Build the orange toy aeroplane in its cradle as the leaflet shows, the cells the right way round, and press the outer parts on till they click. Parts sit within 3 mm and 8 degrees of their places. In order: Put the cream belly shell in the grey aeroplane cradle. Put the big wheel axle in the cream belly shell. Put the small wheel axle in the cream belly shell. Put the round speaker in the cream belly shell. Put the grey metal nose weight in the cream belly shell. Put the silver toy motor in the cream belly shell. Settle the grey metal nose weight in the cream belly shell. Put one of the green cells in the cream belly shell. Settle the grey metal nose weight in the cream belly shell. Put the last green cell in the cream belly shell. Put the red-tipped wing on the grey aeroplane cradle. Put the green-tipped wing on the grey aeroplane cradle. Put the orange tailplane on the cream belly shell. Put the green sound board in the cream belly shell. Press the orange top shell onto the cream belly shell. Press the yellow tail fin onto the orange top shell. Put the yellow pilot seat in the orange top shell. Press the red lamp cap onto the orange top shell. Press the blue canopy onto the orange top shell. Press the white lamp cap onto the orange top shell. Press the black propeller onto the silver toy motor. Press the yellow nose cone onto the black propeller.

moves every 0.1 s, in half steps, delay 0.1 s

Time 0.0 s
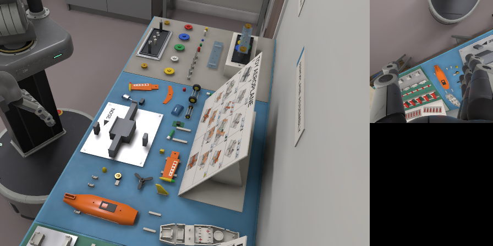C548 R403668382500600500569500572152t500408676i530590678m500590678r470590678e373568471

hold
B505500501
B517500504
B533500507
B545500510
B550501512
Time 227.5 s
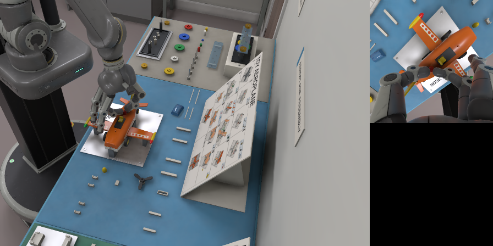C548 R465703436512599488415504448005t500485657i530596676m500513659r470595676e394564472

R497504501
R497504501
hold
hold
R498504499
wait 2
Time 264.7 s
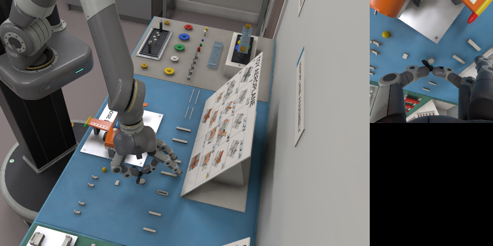C548 R482712385512599490596491528006t500483659i530606670m500512660r470605672e436580459

R478484500564516497500i500492504r500496502
R478488500563516498500
R478492500564516501500i500496502r500498501
R477496502565516502500i500496501r500498501
R475500502569516504500
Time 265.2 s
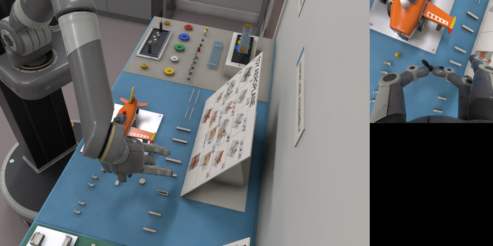C548 R476708387515589544598481505006t500483659i530597675m500512660r470599675e437589436

R471502505569514507500
R471506507568512509500
R471508507566510509500
R470508509561508509500
R472508510548506507500
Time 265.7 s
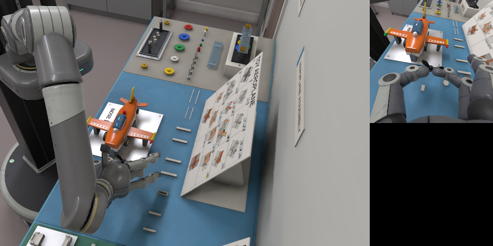C548 R469708389517550585599493485006t500483659i530594676m500512660r470598676e433612408

R470508514534502506500
R459512523519500503500e483516482
R449516531
R460512531
R477508524
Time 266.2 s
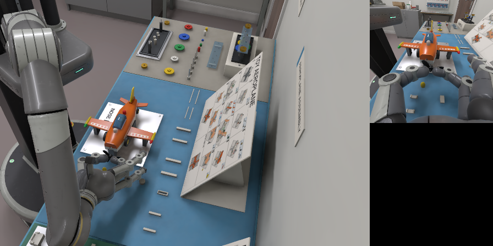C548 R457710396517531594598500482006t500483659i530594676m500512660r470598676e426619399

R492504512
hold
hold
hold
R500500507499502502500
R501500513497506501500
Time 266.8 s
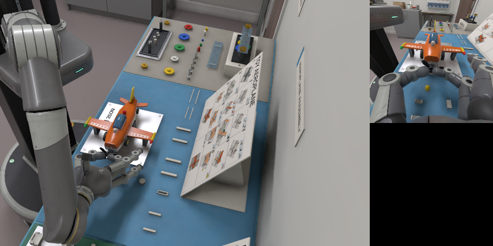C548 R456711398517531594598500482006t500483659i530594676m500512660r470598676e426618399

R504500512
R502500508
hold
hold
hold
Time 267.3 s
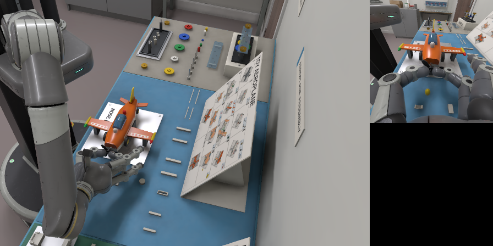C548 R456711400519532593598500480006t500483659i530594676m500512660r470598676e428616401

hold
R502498501
hold
R501500503
R501500506
R503500507
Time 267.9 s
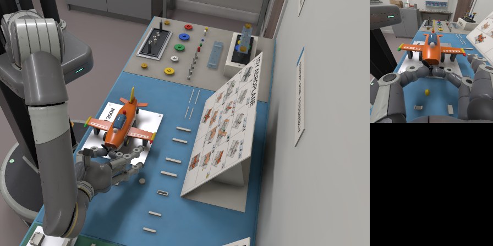C548 R457711401519532593598500480006t500483659i530594676m500512660r470598676e428616402

R502500508
R500500507
hold
R501500503
hold
hold
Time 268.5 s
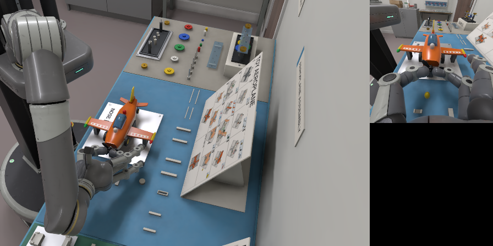C548 R457711402519532593598500480006t500483659i530594676m500512660r470598676e428615402

hold
R501500506t500519487i500502500m500474482
R502500508t500522485m500470479
R503500509t500522484i500501500m500469478
R502500511i500499501r500499500
R503500514
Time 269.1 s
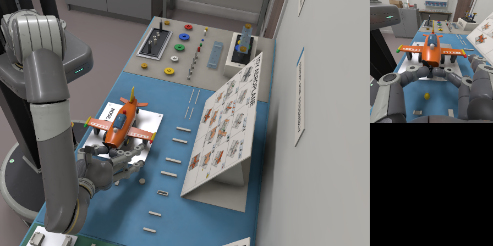C548 R457711403520532593598500479006t500483659i530596676m500512660r470597676e428615403

hold
R505502515i500499500r500498500
hold
R502500511
R503500507
R502502504
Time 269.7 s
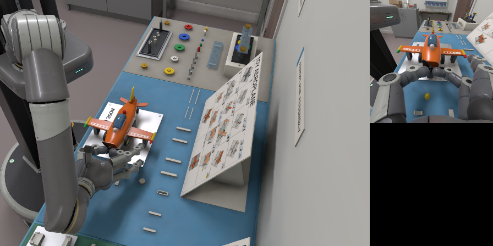C548 R457711403520532593598500479006t500483659i530594676m500512660r470594676e428614403

R501502503t500522485m500468477
R501500503
hold
hold
hold
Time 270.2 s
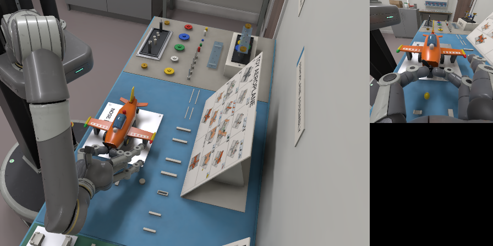C548 R457711403519532593598500479006t500483659i530594676m500512660r470594676e428615403

Rt500512493m500482490
Rt500500499m500499500
Rt500498500m500501500
Rt500497500m500503500
Rt500496500m500505501
Rt500494500i500509496m500508501r500509496
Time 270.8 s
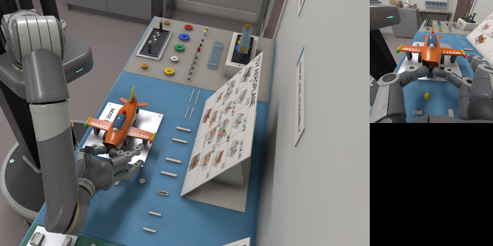C548 R457711403519532593598500479009t500481659i530594676m500513659r470594676e428615403

Rt500496499i500517491m500509501r500516492
Rt500498499i500517491m500508501r500521488
Rt500500499i500516489m500507502r500519487
Ri500514489m500506502r500514490
Ri500512491r500510492
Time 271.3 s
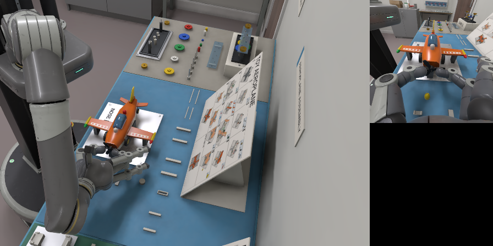C548 R457711403519532593598500480019t500477658i530614666m500520659r470616663e428615403

hold
R500500493i500504497m500504503
R496500481i500501499m500503503e498512492
R492498468m500500501r500501499
R491492458m500497499
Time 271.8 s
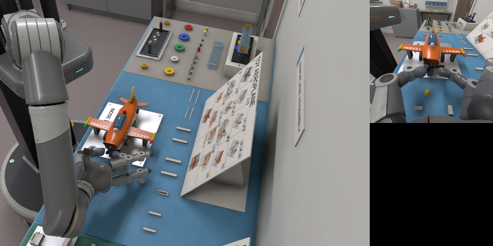C548 R456711399519532593598500480023t500478658i530624658m500524662r470624657e427617401

R491488463495502504500m500496499
R494490480485502512500
R499490494471504519500m500498499
R501490498459506526500
R500492500453510529500e554426597
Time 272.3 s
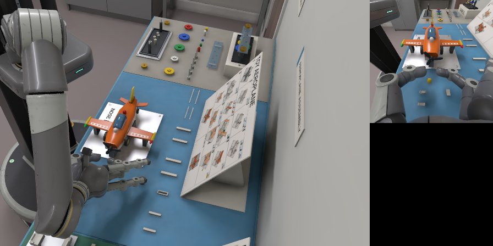C548 R455709393517548586597507476019t500478658i530624657m500520660r470625657e429612405

R501496503449512531500
R501500503447514530500t500501500
R499504504447514530500
R499506504446516527500e512440613
R501508506446516524500e487436604
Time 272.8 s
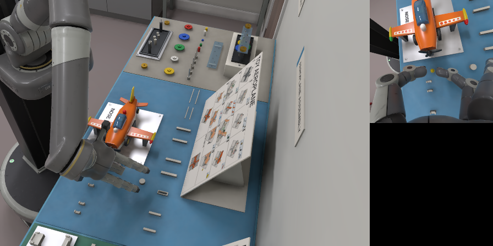C548 R455710393507585552588518457019t500478658i530624657m500520660r470625657e440593433

R500508507447516523500e467438591
R501510506448516521500e460446579
R501512506450516518500e466458571
R501512506455514514500e483474566
R499512504462512511500e503488562
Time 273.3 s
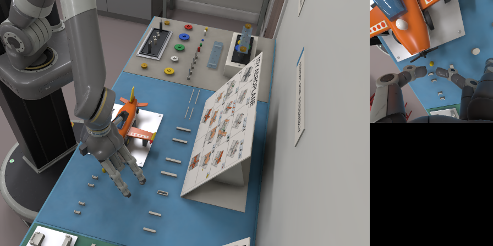C548 R455713393495600507576508436018t500478658i530624657m500520660r470625657e433579456

R501512503474508507500
R502510501485502505500
R500506500493500503500
hold
hold
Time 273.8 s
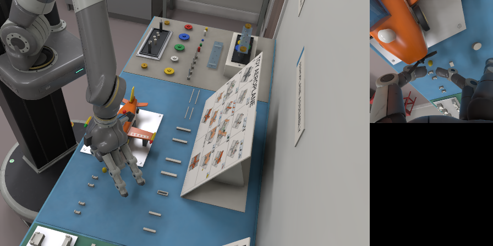C548 R455715393490599490572500431018t500478658i530624657m500520660r470625657e435578466

R498502499
R497516498
R495528497
R497530498
R497526498
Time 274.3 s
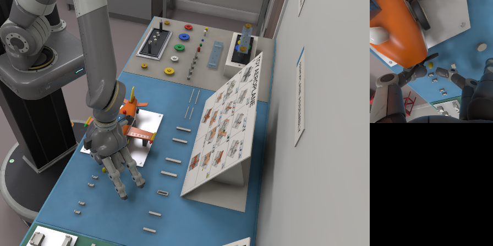C548 R454719393490599490572501431018t500478658i530624657m500520660r470625657e437579464

R498520499
R498514499
hold
hold
hold
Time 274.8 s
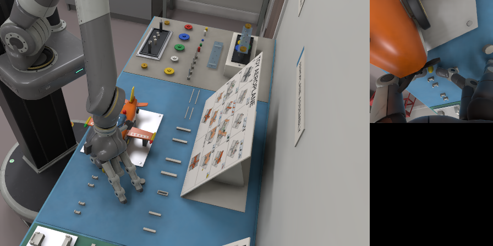C548 R453723393490599490572500431018t500478658i530624657m500520660r470625657e439581462

Rt500505500m500495500
hold
hold
Rt500504500m500495500
Rt500503500m500495500
Rt500501500m500499500
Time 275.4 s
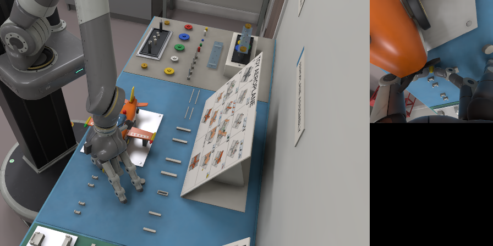C548 R454723393490599490572500431007t500483659i530624657m500514660r470625657e439581462

Rt500502498i500498501m500496497r500498502
Ri500495504r500495504
R500496500t500503498i500494505m500494498r500494505
R500484500m500494498r500493505
R500472500503498499500t500504498i500495504r500494504
R498468499511496498500i500493505m500493496r500495504
